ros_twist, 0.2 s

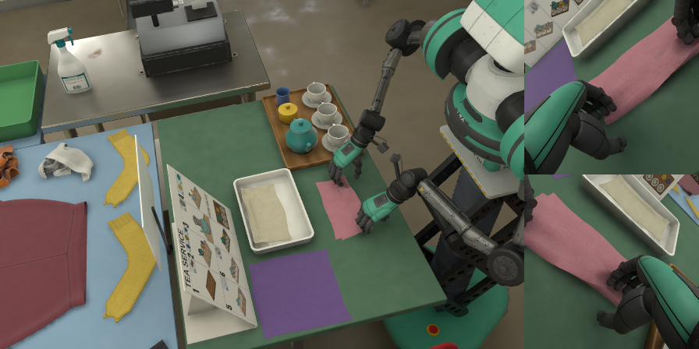R 319 -198 21, -11 5 -99, 99 13 -10, 42, tips 15 18 124, 21 75 126, 4 75 125, -13 76 122, -27 77 109. L 302 -13 21, -10 -4 -99, -99 8 9, 42, tips 15 -18 124, 21 -75 126, 4 -75 125, -13 -75 121, -28 -77 109. Base. Camera 759 861 1282, -10 -67 -73, -97 22 -7

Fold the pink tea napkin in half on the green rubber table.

right_twist: {linear: {x: -0.005, y: 0.000, z: -0.005}, angular: {x: 0.00, y: 0.00, z: 0.00}}
right_gripper: {position: 0.042}
right_thumb: {thumb_x: 0.000, thumb_y: 0.000, thumb_z: 0.000}
right_index: {index_x: 0.000, index_y: 0.000, index_z: 0.000}
right_middle: {middle_x: 0.000, middle_y: 0.000, middle_z: 0.000}
right_ring: {ring_x: 0.000, ring_y: 0.000, ring_z: 0.000}
right_little: {little_x: 0.000, little_y: 0.000, little_z: 0.000}
left_twist: {linear: {x: 0.001, y: 0.000, z: -0.004}, angular: {x: 0.00, y: 0.00, z: 0.00}}
left_gripper: {position: 0.042}
left_thumb: {thumb_x: 0.000, thumb_y: 0.000, thumb_z: 0.000}
left_index: {index_x: 0.000, index_y: 0.000, index_z: 0.000}
left_middle: {middle_x: 0.000, middle_y: 0.000, middle_z: 0.000}
left_ring: {ring_x: 0.000, ring_y: 0.000, ring_z: 0.000}
left_little: {little_x: 0.000, little_y: 0.000, little_z: 0.000}
cmd_vel: {linear: {x: 0.000, y: 0.000}, angular: {z: 0.00}}
